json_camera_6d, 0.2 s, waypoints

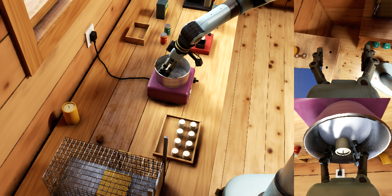R 83 -126 1326, -37 50 79, -40 68 -62, 53. L 275 412 693, -67 57 47, 9 -57 81, 104. Camera 1011, 0 -66 -75
{"right": {"position": [0.083, -0.126, 1.326], "rotation": [0.842, 0.537, 0.051, -0.396, 0.680, -0.617], "gripper": 0.053}, "left": {"position": [0.275, 0.412, 0.693], "rotation": [-0.735, -0.590, -0.335, 0.090, -0.574, 0.814], "gripper": 0.104}}

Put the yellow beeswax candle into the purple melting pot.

{"right": {"position": [0.082, -0.138, 1.298], "rotation": [0.844, 0.533, 0.060, -0.388, 0.683, -0.619], "gripper": 0.056}, "left": {"position": [0.275, 0.412, 0.693], "rotation": [-0.726, -0.599, -0.339, 0.087, -0.568, 0.819], "gripper": 0.104}}
